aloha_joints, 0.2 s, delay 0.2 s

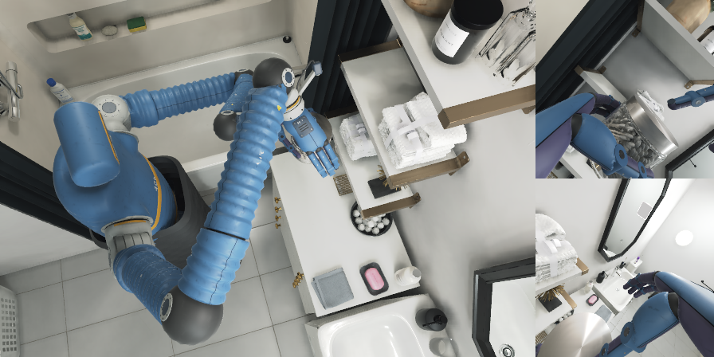R joints 153 30 -114 97 104 -113 128, 602 -179 1563, 23 5 -97, 24 -97 1, 116, tips 15 -27 139, 23 111 143, 6 111 143, -10 111 138. L joints 73 13 -47 129 7 -95 139, 608 -114 1470, 60 -80 0, -80 -60 0, 103, tips 12 15 142, 22 -103 142, 5 -104 142, -11 -104 138. Torso joints 429. Camera 396 -534 2419, 7 34 -94, 96 -27 -2
[1.273, 0.229, -0.813, 2.255, 0.120, -1.665, 2.427, 0.89, 0.012, 0.015, 0.142, 0.022, -0.103, 0.142, 0.005, -0.104, 0.142, -0.011, -0.104, 0.138, 2.676, 0.531, -1.996, 1.687, 1.819, -1.966, 2.238, 1.00, 0.015, -0.027, 0.139, 0.023, 0.111, 0.143, 0.006, 0.111, 0.143, -0.010, 0.111, 0.138, 0.429]

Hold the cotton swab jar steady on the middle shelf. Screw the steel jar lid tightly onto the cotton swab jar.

[1.306, 0.280, -0.792, 2.158, 0.061, -1.699, 2.430, 0.76, 0.018, -0.030, 0.145, 0.022, -0.074, 0.141, 0.006, -0.088, 0.142, -0.011, -0.098, 0.138, 2.688, 0.590, -2.019, 1.664, 1.766, -1.970, 2.151, 1.00, 0.015, -0.027, 0.139, 0.023, 0.111, 0.143, 0.006, 0.111, 0.142, -0.010, 0.111, 0.138, 0.429]
